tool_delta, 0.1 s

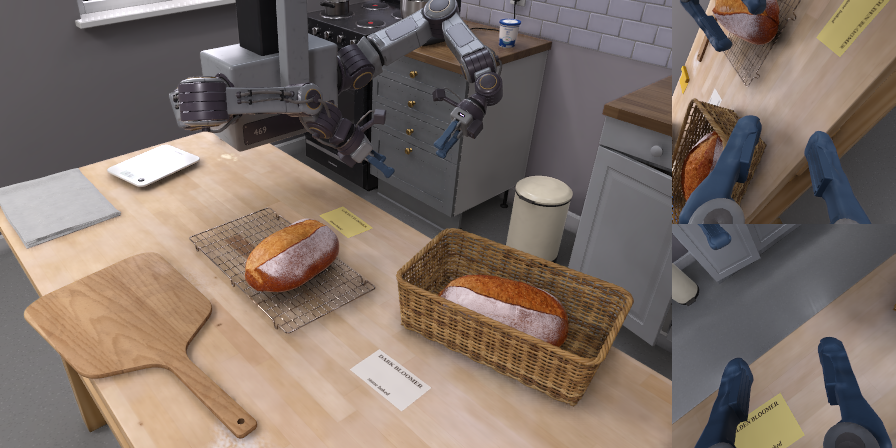R 100 602 1187, 72 67 16, 22 -1 -97, 50. L 242 594 1257, -63 61 -48, 26 75 61, 34. Base. Camera 799, 0 54 84, 100 1 0

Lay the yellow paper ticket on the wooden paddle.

R500500500500500500500 L500500500500500500500 B464461546
